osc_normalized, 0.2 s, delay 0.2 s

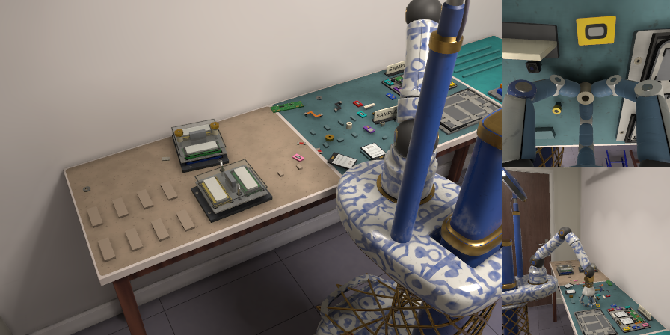R 334 -372 7, 0 0 -100, -66 -75 0, 16, tips 0 -17 132, 14 8 133, -14 8 133. Base. Camera -561 919 1046, 64 -42 -64, -57 -82 -4

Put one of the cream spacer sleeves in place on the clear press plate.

[0.000, 0.000, 0.057, 0.000, 0.000, 0.000, 1.00, 0.000, 0.000, 0.000, 0.004, 0.004, 0.007, -0.004, 0.004, 0.007, 0.000, 0.000, 0.000]
